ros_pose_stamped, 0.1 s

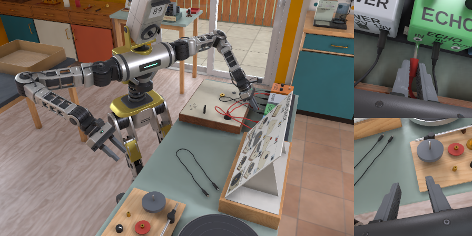R 400 -332 180, 66 39 -64, 50 -86 0, 41. L 369 500 50, 47 29 -83, 52 -86 0, 13. Base. Camera 1224 -653 948, -66 48 -58, 59 81 -1
right_pose: {position: {x: 0.4003, y: -0.3316, z: 0.1795}, orientation: {x: -0.874, y: -0.235, z: -0.410, w: 0.112}}
right_gripper: {position: 0.0411}
left_pose: {position: {x: 0.3688, y: 0.5000, z: 0.0504}, orientation: {x: -0.923, y: -0.256, z: -0.278, w: 0.077}}
left_gripper: {position: 0.0125}
base: {forward: 0.0000, left: 0.0000, turn_left: 0.000}

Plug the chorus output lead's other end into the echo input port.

right_pose: {position: {x: 0.4003, y: -0.3314, z: 0.1797}, orientation: {x: -0.874, y: -0.236, z: -0.410, w: 0.111}}
left_pose: {position: {x: 0.3677, y: 0.4996, z: 0.0480}, orientation: {x: -0.923, y: -0.257, z: -0.277, w: 0.078}}
left_gripper: {position: 0.0000}
